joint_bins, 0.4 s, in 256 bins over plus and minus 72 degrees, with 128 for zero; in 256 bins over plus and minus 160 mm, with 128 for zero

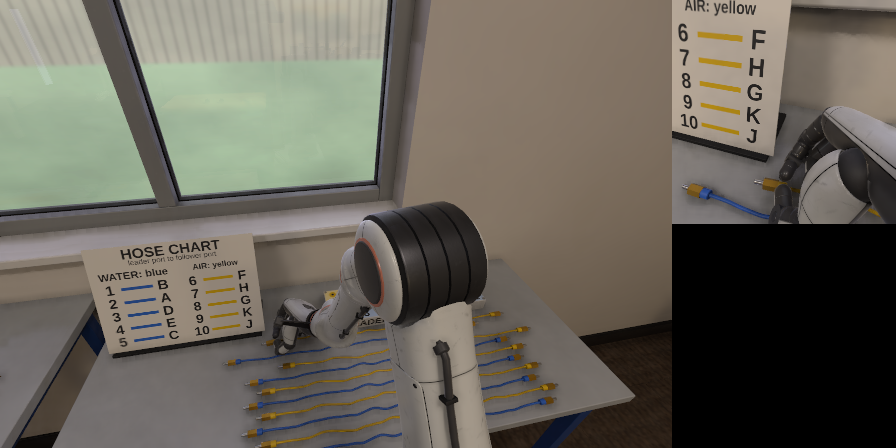R joints -9 23 131 124 29 -114, 581 213 26, 0 53 -85, 100 -1 -1, 0, tips 22 51 156, 26 78 157, 9 64 89, -15 61 80, -31 60 72. Torso joints 469. Base. Camera 29 141 774, 82 -15 -56, -18 -98 0

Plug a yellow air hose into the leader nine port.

128 132 127 133 131 121 0 128 128 128 128 128 128 128 128 128 128 128 128 128 128 128 128 128 128 128
